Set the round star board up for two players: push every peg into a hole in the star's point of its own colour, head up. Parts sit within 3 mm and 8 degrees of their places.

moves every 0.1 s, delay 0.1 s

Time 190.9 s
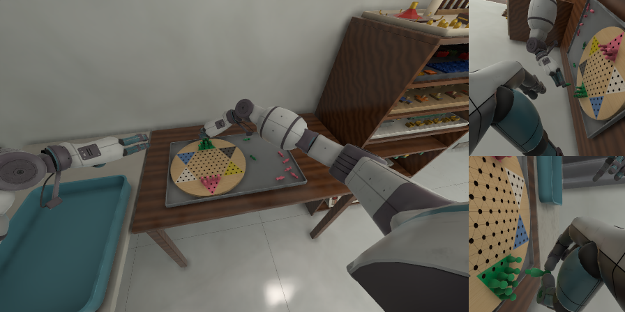C547 R462640424447561560423496436000t525543633i528569636m509556578e592604335 L407608356490566574408521469119t521514652i530370654m506370654e352598206

R492510499507499502500e496509495
Rt501508496i501492496e499505497
Rt501505498i501495498
Rt501504498i500496498
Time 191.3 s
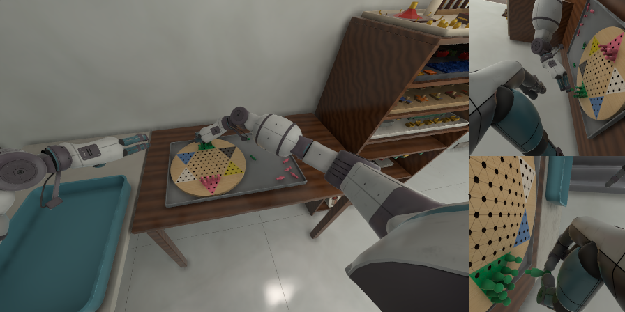C547 R458643423445553564424500435000t525542633i527569636m509556578e589609333 L406608356490566574407521469119t521514652i530370654m506370654e352598206

R500501500
R500501500
hold
hold
R500511499497506503500
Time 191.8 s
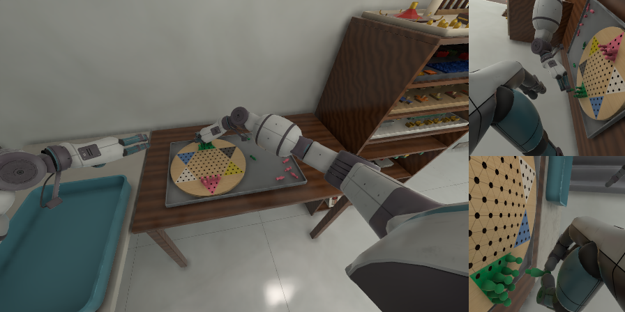C547 R458643423445554564424500435000t525542633i527569636m509556578e589609333 L407608356490566574408521469119t521514652i530370654m506370654e352598206

R499521498495511506500
R499529498496508504500t501505498
R500527500499503502500t501506497i501495497
R500519500t501505498i501496498
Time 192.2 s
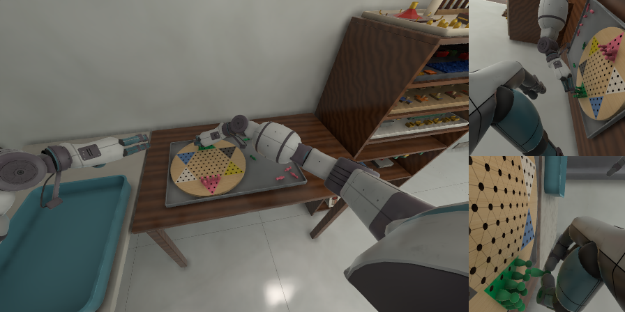C547 R458651423449554567418493443000t525542633i527569636m509556578e589614329 L407608356490566574408521469119t521514652i530370654m506370654e352598206

R500510499
hold
hold
hold
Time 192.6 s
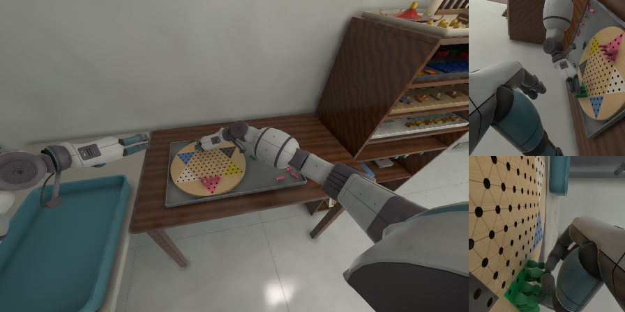C547 R458656423449554567418492443000t525542633i527569636m509556578e588616327 L407608356490566574408521469119t521514652i530370654m506370654e352598205

hold
R500502500
R500504500
R500504500
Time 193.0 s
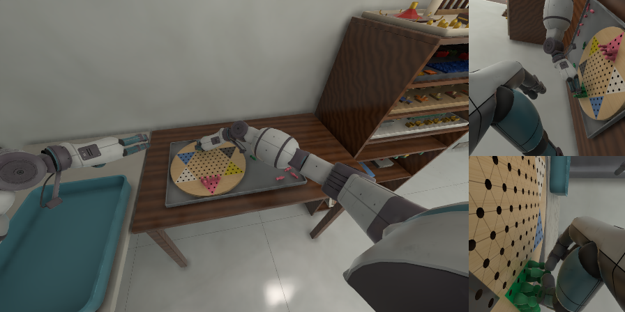C547 R458656423449554567418492443000t525542633i527569636m509556578e588617327 L407608356490566574408521469119t521514652i530370654m506370654e352598206

R500503500
hold
hold
hold
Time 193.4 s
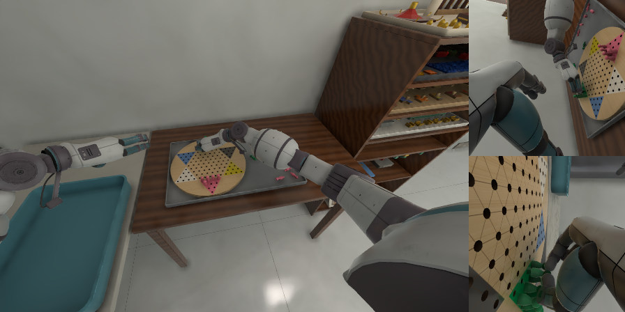C547 R458657423449554567418492443000t525542633i527569636m509556578e587617327 L407608356490566574408521469119t521514652i530370654m506370654e352598206

R500501500
R500503501
R500505501
R500505500
hold
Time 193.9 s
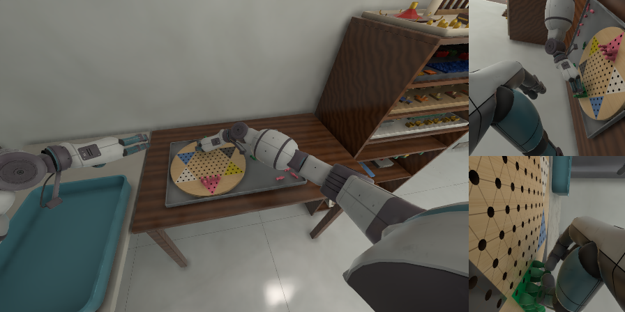C547 R458659423449554567418492443000t525542633i527569636m509556578e587618327 L407608356490566574408521469119t521514652i530370654m506370654e352598206

R500501500
hold
hold
hold
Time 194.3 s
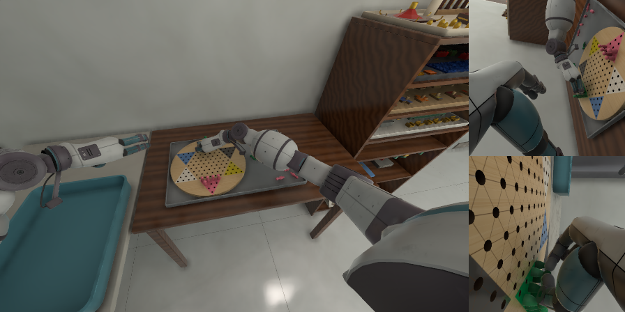C547 R458659423449554567418492443000t525542633i527569636m509556578e586618327 L407608356490566574408521469119t521514652i530370654m506370654e352598206

Rt500502499i500498499
Rt501500500i500499500
Rt500499500i500501500
R500501500t500499500
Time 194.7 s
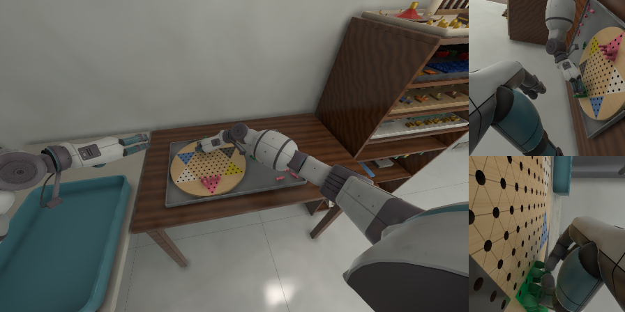C547 R458659423449554567418492443001t525542633i527570636m509556578e586618327 L407608356490566574408521469119t521514652i530370654m506370654e352598206

Rt500499500i500502500
Rt500498500
Rt500495500i499505500m500500501
Rt500494500i499508499m500499506
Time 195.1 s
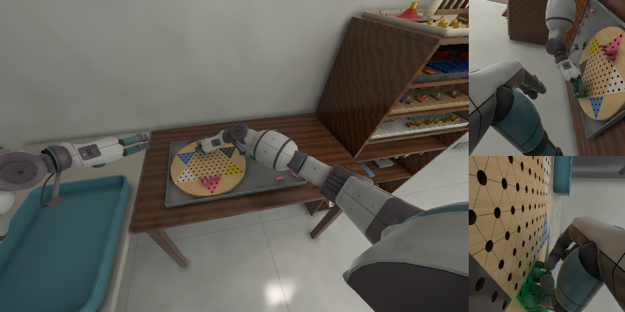C547 R458660423449554567418492443003t525540633i527572636m509556578e586618326 L407608356490566574408521469119t521514652i530370654m506370654e352598206

Rt499494501m500498509
Rm500498509
Rt499499500i500501500m500500507
R500499500m500501505e502496502
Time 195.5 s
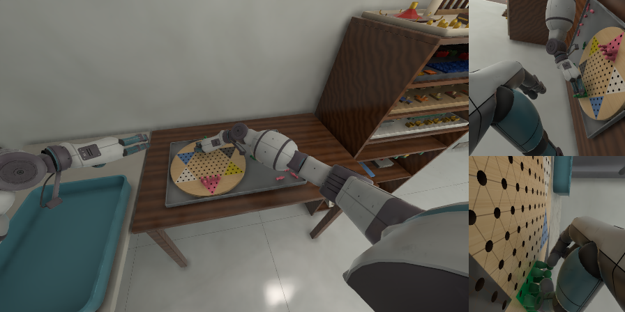C547 R458660423449554567418492444012t525534634i526579635m509553588e586618326 L407608356490566574408521469119t521514652i530370654m506370654e352598206

R500498500t500501499m500501504
Rt500501500
R501495498t500502500
R505488495
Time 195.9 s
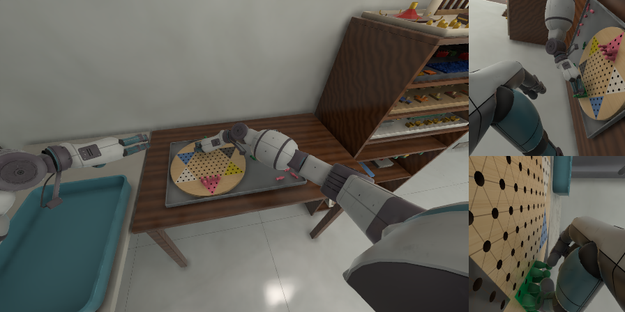C547 R458659423449554567418492444012t524535633i526579635m509554593e587617327 L406608356490566574408521469119t521514652i530370654m506370654e352598206

R519483494493498498500t500502500
R539484495480493494500
R553486498473490491500
R558494499473491489500e511469518
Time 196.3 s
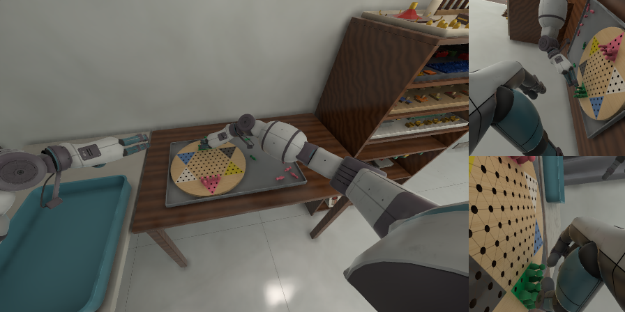C547 R470653420449567553421487441010t524537633i526579635m509555593e593611329 L406608356490566574408521469119t521514652i530370654m506370654e352598206

R559500499475492488500e509471516
R560500498478493486500
R559500495480494484500
R558500494482495483500
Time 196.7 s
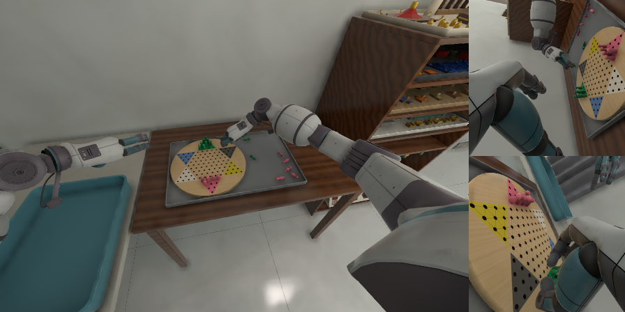C547 R495653417459588522424480438010t524537633i526579635m509555593e599599335 L407608356490566574408521469119t521514652i530370654m506370654e352598205

R557504494483496481500
R554511494484497478500e495480513
R540517496488497480500
R520520498493498488500
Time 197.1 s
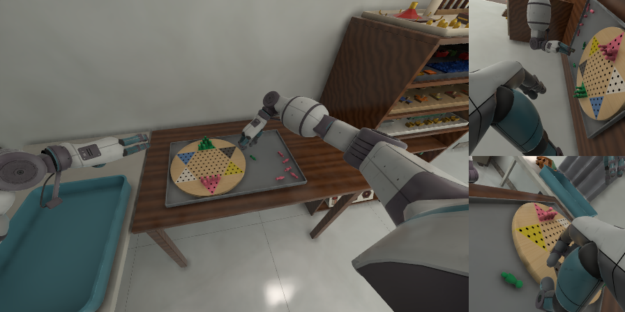C547 R517656413480598501423485438010t524537633i526579635m509555593e600591339 L406608356490566574407521469119t521514652i530370654m506370654e352598206

R506518499
R501509499499500498500
hold
R500500500500500499500
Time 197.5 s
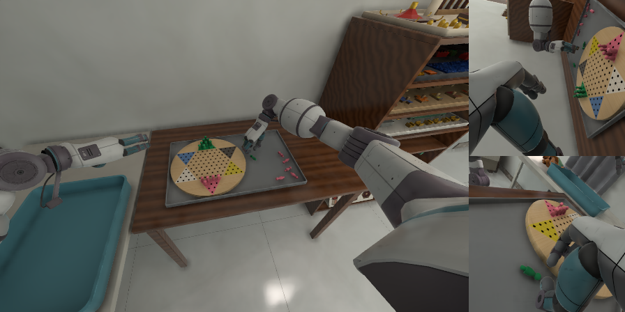C547 R523662412490599494422489438010t524537633i526579635m509555593e596591340 L407608356490566574408521469119t521514652i530370654m506370654e352598205

hold
hold
hold
R504508489
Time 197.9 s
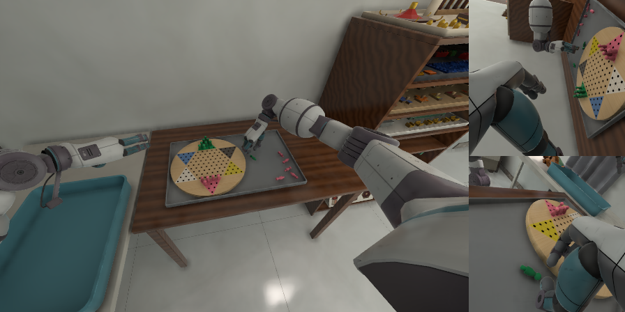C547 R523662413491599494422489438010t524537633i526579635m509555593e596591341 L407608356490566574408521469119t521514652i530370654m506370654e352598206

R507515480
R507517484500500499500
R502513495
R499511500
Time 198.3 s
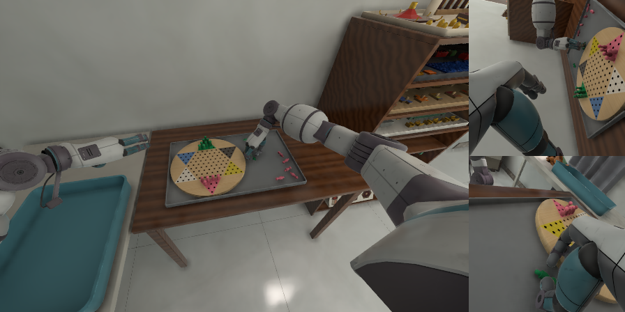C547 R525668407492600495422490438010t524537633i526579635m509555593e600593338 L406608356490566574407521469119t521514652i530370654m506370654e352598206

R499509500
R500505500
hold
R500501500
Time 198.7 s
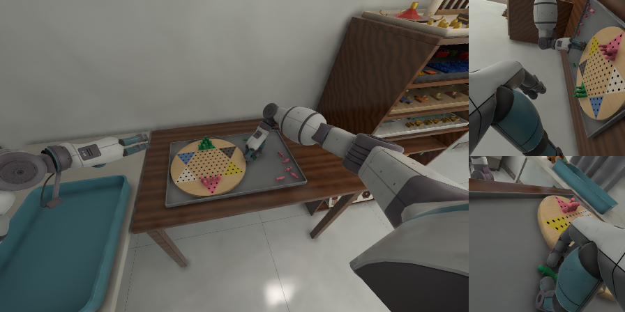C547 R525671407492600494422490438009t524537633i526579635m509555593e599595337 L407608356490566574408521469119t521514652i530370654m506370654e352598205

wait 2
Ri500499500
Rt500503500i500495500
hold
Rt500504500i501495500
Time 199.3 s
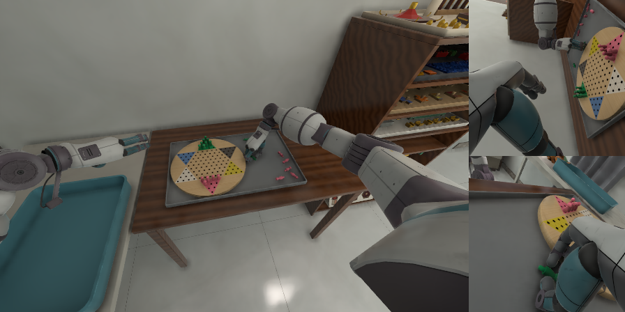C547 R525671407492600494422490438008t524538633i526578635m509555593e599595337 L407608356490566574408521469119t521514652i530370654m506370654e352598206

R499500499i501495500
Rt500503500i501495500
R500500500t500499500i500499500
Rt500503498i500497497m500500497
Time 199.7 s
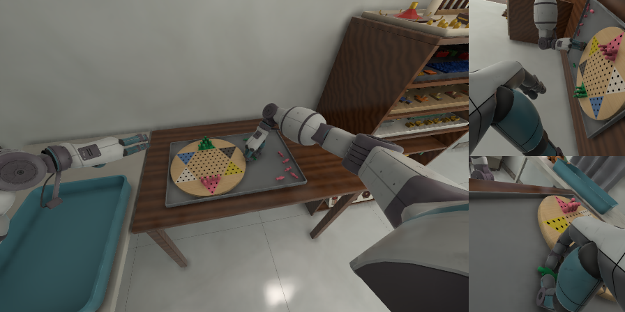C547 R524671407492600494422490438002t524541633i527572636m509555593e599595337 L407608356490566574408521469119t521514652i530370654m506370654e352598206

Rt501507496i501493495m500499496
Rt501509496i501492496
R500499500t501510497i501491497m500500496
R500490500500501500500m500500496
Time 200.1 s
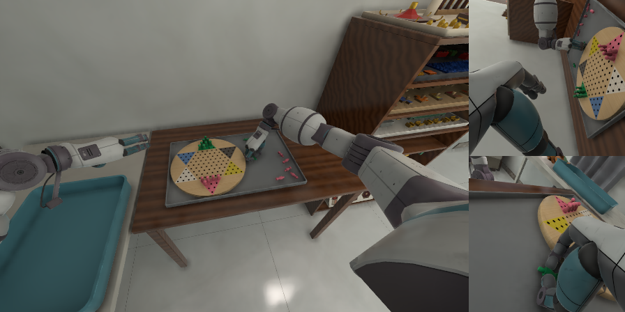C547 R525671407492600494422490438000t524542632i527571634m509554589e599595337 L407608356490566574408521469119t521514652i530370654m506370654e352598206

R501481502500505500500i502491496m500500496e513490499
R505480507501520499500t502510496i502490496m500500496e528488491
R508487511502535497500i502490495m500500496e541489482
R510493513502542497500e544490478
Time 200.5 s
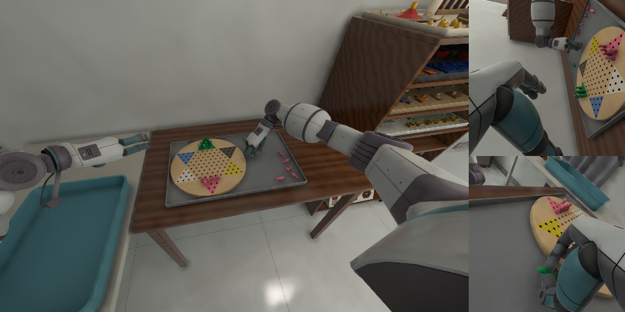C547 R525665408492600496415491448000t524542633i528571635m509554584e605592336 L407608356490566574408521469119t521514652i530370654m506370654e352598205

R509499514501544497500m500500496e540489479
R508503514501543497500
R507508511501540497500
R504514507501528499500t502511495m500502499
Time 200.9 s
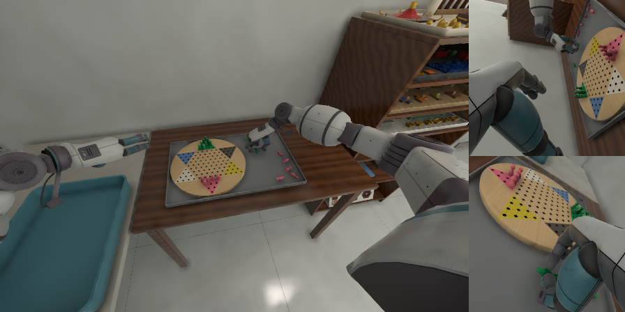C547 R529664414498600500400498508000t524543633i527570635m509554580e620587328 L406608356490566574407521469119t521514652i530370654m506370654e352598206

R502520503501514500500
R500517501501506500500
R500510501
hold
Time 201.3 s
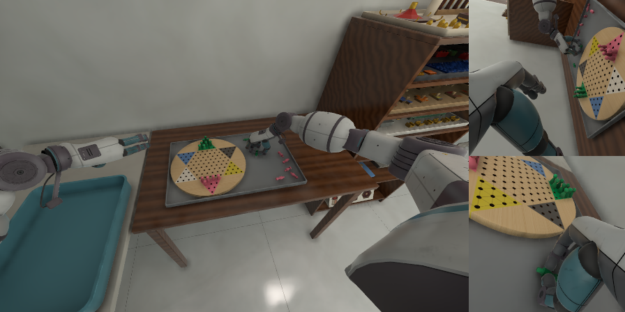C547 R530670416500600500406500535000t524543633i527570635m509556579e624587326 L407608356490566574408521469119t521514652i530370654m506370654e352598206

hold
hold
Rt501509496i501492496
R500503500t501504499i501496499
Rt500499500i501500500
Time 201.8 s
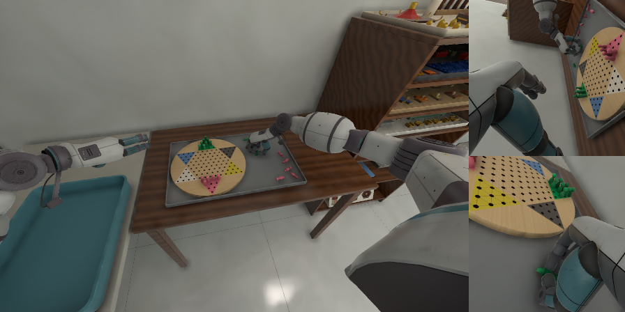C547 R530670417500600501407499536000t524543632i527570635m509556579e624587326 L407608356490566574408521469119t521514652i530370654m506370654e352598206

R501503501499499500500i500501500
R501503502495499501500t500499500
R502503504490498503500t500499500i499502500
R503502508481497506500t500498500i499503500
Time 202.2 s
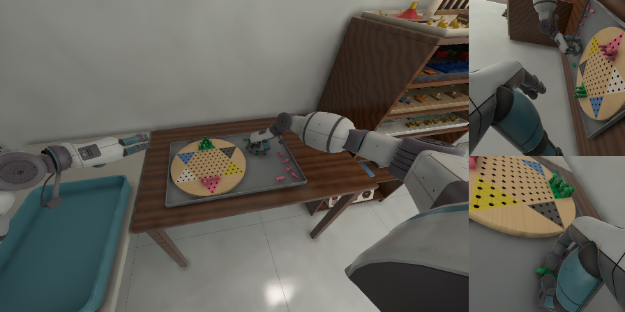C547 R531671417499600498406500535002t524541633i527571635m509556579e623588326 L407608356490566574408521469119t521514652i530370654m506370654e352598206

R503502510474496508500t500494501i499507500m500499503
R501501511474496508500t500495500i499507500m500498508
R501503509476496507500t500498500m500498509
R501503506482497505500i500501500m500499509
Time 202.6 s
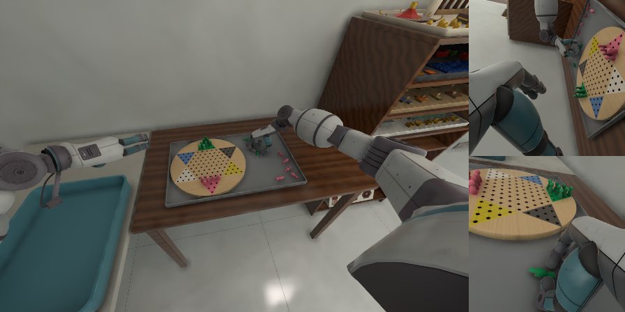C547 R531671418489594466405500530009t524537633i526578635m509555582e607594334 L406608356490566574408521468119t521514652i530370654m506370654e352598206

R500504503488498503500t500501501m500500506
R500504501494499501500t499501501
Rm499501502
Rt498501501
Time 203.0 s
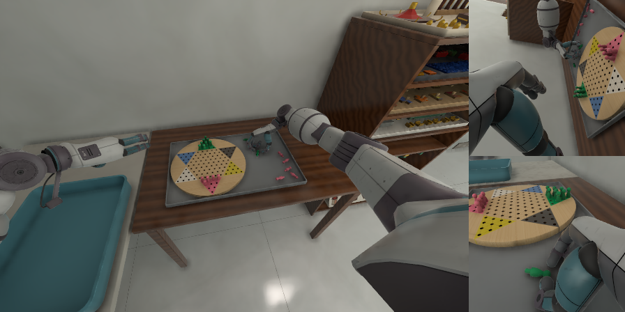C547 R532671420484584449404499528009t526537633i526579635m509554591e591596341 L407608356490566574408521469119t521514652i530370654m506370654e352598206

Rm500500501
Rt497500501
hold
hold
R500504499t498503500i500496500
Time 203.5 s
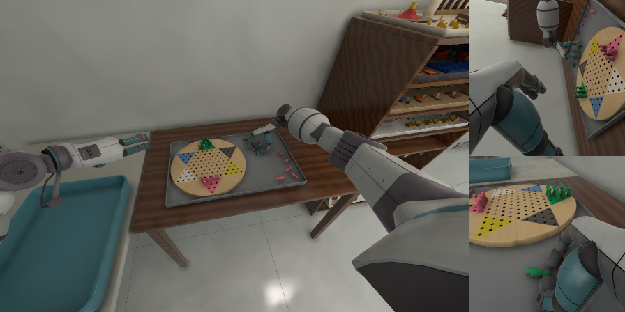C547 R532671420485584449404500528009t525537633i526579635m509554593e590595341 L407608356490566574408521469119t521514652i530370654m506370654e352598206

R501503498t499504500
Ri501495500
R500504499i500495500
Rt499502501
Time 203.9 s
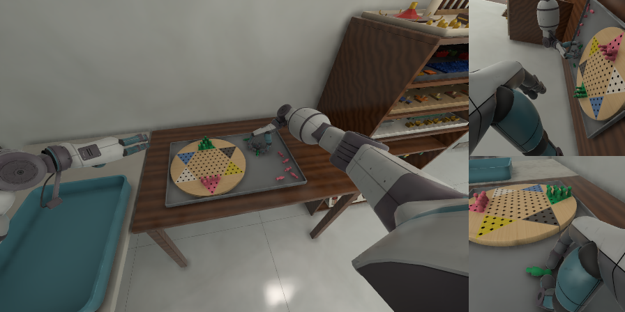C547 R532671419485585449404500527003t525540633i527574635m509554593e591595341 L406608356490566574408521469119t521514652i530370654m506370654e352598206

Rt499503501i501495501
Rt499499501i500499500
Rt500503499i501497498m500500498
Rt500507496i501494495m500499496
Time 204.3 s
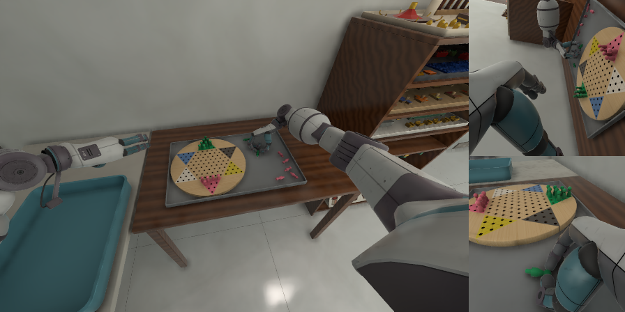C547 R532671419485585449404499527001t525541633i527571636m509554593e591596341 L407608356490566574408521469119t521514652i530370654m506370654e352598206

Rt500509496i502492495
Rm500500496
Rt500509497i502491496m500500496
R499496501m500500496
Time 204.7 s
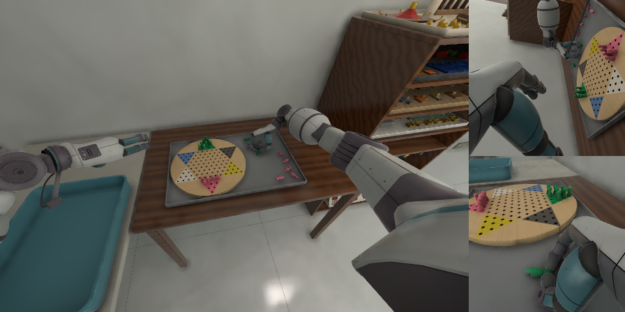C547 R532672419485584449404499527000t526542631i528570634m509554588e591596341 L407608356490566574408521469119t521514652i530370654m506370654e352598206

R498486502m500500496
R498468502500499501500t500507498i500493497m500500496e515486501
R497452501501498502500t500504499i499496499m500500496e522480500
R489447500508494505500t501504499m500500497e523483498
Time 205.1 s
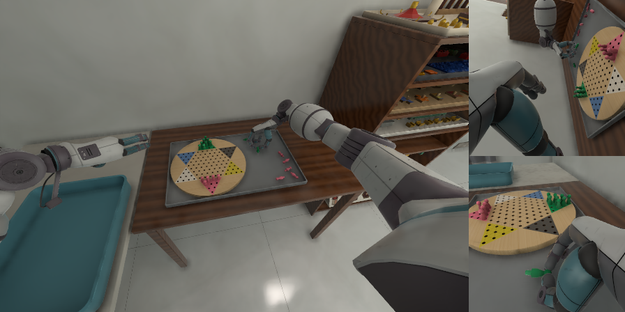C547 R531662419485585449404499527000t524543632i528570635m509554583e594593340 L407607356490566574408521469119t521514652i530370654m506370654e352598205

R476451499517489510500t501505498i501495497m500501497e518490496
R461466500524484514500t501507497i501494496e508499496
R450483501529482516500t502508497i502493496m500502499e498509497
R443497499531482516500t502509496i502492496e492517496
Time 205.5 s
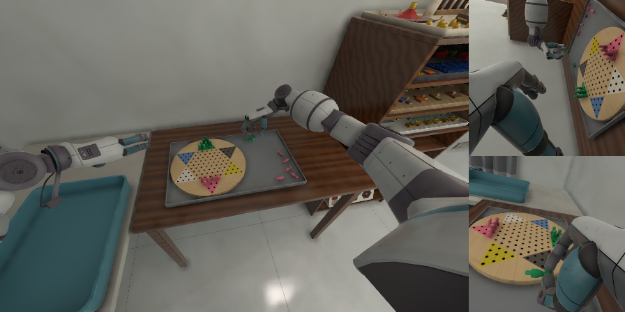C547 R521645421480592467402483510000t524542633i527570635m509554579e602588340 L406607356490566575407521469119t521514652i530370654m506370654e352598206

R443498500533483515500i502491495e490518495
R444498500534484514500e489519494
R443499499535485513500t501510496i501490495m500500499e487522494
R444501499537486512500e487523493
